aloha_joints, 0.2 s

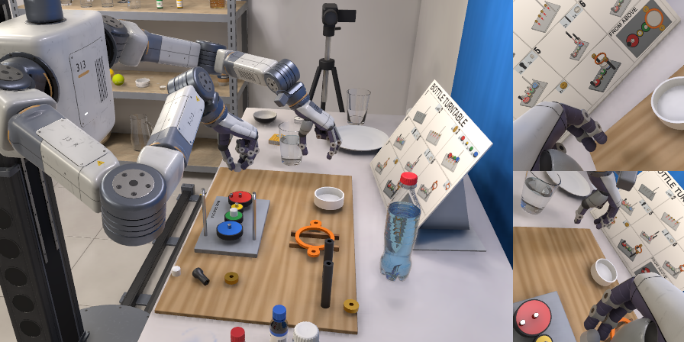R joints 70 30 -73 126 50 -83 52, 445 4 173, 1 -1 -100, 80 60 0, 10, tips 15 34 124, 24 59 125, 6 58 125, -10 42 56, -22 42 51. L joints 61 50 -66 99 48 -66 43, 620 239 102, 0 0 -100, -99 10 0, 50, tips 15 -14 124, 24 -80 125, 7 -80 126, -10 -40 66, -21 -39 60. Torso joints 646. Camera 632 -1004 689, -13 88 -46, 99 14 0
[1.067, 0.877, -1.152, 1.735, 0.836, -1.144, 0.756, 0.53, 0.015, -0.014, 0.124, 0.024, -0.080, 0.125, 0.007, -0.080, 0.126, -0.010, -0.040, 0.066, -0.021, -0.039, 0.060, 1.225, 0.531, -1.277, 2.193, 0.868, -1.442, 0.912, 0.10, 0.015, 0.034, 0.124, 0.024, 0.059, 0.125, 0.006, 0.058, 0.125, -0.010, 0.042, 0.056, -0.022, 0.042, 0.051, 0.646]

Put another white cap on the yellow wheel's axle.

[1.067, 0.877, -1.152, 1.736, 0.835, -1.145, 0.757, 0.53, 0.015, -0.014, 0.124, 0.024, -0.080, 0.125, 0.007, -0.080, 0.126, -0.010, -0.040, 0.066, -0.021, -0.039, 0.060, 1.144, 0.492, -1.346, 2.168, 0.740, -1.409, 0.954, 0.00, 0.016, 0.044, 0.121, 0.023, 0.054, 0.123, 0.005, 0.053, 0.123, -0.010, 0.042, 0.057, -0.021, 0.042, 0.051, 0.646]
